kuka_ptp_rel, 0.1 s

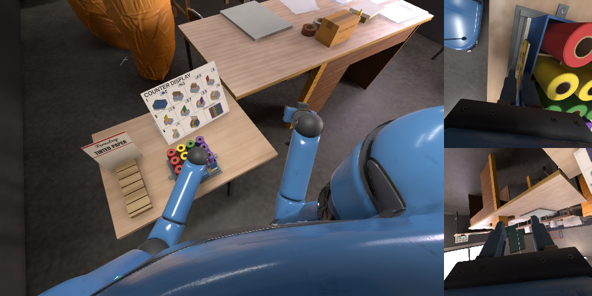R joints 32 -3 133 0 -77 0, 474 -458 1190, 69 -42 -60, 52 85 0, 47. L joints -39 11 88 -7 -93 -43, 448 -42 953, 16 3 -99, 97 16 17, 12. Torso joints 845. Base. Camera 92 -23 1755, 48 -17 -86, -34 -94 0

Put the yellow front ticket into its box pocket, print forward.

R: PTP_REL {A1 0.12, A2 -0.09, A3 0.14, A4 0.11, A5 -0.01, A6 -0.07}
L: PTP_REL {A1 -0.40, A2 -0.31, A3 2.17, A4 -0.10, A5 -1.86, A6 0.14}
L: GRIP(13.6)
